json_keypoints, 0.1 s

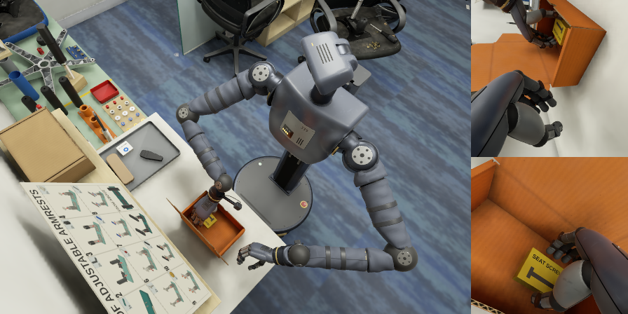R 514 -57 774, 0 0 -100, 100 2 0, 63, tips 15 7 124, 21 86 125, 4 86 125, -12 86 121, -28 89 109. L 533 196 856, 67 -1 -74, -2 100 -4, 23, tips 15 -28 124, 21 -66 125, 4 -66 126, -12 -67 122, -28 -70 110. Base. Camera 722 204 2015, -36 -28 -89, -71 70 7
{"right": {"points": [513.3, -56.6, 894.4, 471.8, -57.9, 774.4, 555.2, -56.1, 774.5], "thumb": [15.3, 7.5, 124.4], "index": [21.3, 85.9, 125.2], "middle": [3.8, 85.8, 125.3], "ring": [-12.0, 85.9, 121.4], "little": [-27.6, 88.7, 109.1]}, "left": {"points": [452.9, 197.1, 945.3, 532.8, 217.3, 855.5, 533.7, 174.0, 857.0], "thumb": [15.2, -27.7, 124.3], "index": [21.1, -66.0, 125.4], "middle": [3.9, -66.1, 125.6], "ring": [-12.3, -67.2, 121.6], "little": [-27.8, -69.5, 109.6]}, "base": [0.0, 0.0, 0.000]}

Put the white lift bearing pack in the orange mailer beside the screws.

{"right": {"points": [512.1, -64.1, 941.3, 469.3, -65.5, 821.3, 555.1, -63.7, 821.3], "thumb": [15.4, 7.1, 124.4], "index": [21.2, 86.1, 125.2], "middle": [3.8, 87.8, 125.3], "ring": [-12.0, 87.8, 121.4], "little": [-27.6, 89.7, 109.1]}, "left": {"points": [452.3, 197.1, 945.5, 532.3, 217.4, 855.7, 533.2, 173.9, 857.3], "thumb": [15.3, -27.3, 124.4], "index": [21.1, -66.0, 125.8], "middle": [3.7, -65.8, 124.9], "little": [-27.8, -69.4, 109.6]}, "base": [0.1, 0.0, 0.000]}
